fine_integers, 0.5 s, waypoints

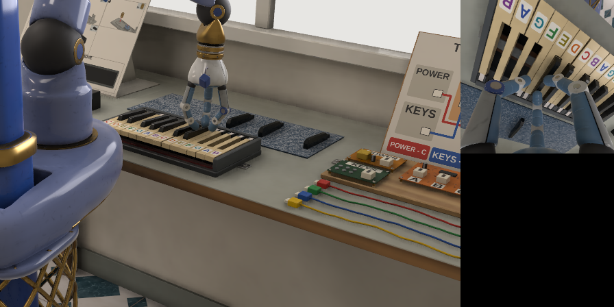R 379 -183 66, -6 1 -100, 25 97 0, 25, tips 0 -21 146, 18 10 146, -18 10 146. Base. Camera -1140 -750 611, 89 29 -35, 33 -94 5
37933,-18255,6588,-3878,-30510,-96,2513,0,-2070,14632,1773,1048,14623,-1757,1038,14630,0,0,0

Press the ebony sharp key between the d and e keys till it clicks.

37923,-18077,5647,-3869,-30521,-83,2572,0,-2136,14632,1758,1079,14722,-1805,1154,14772,2,0,-2
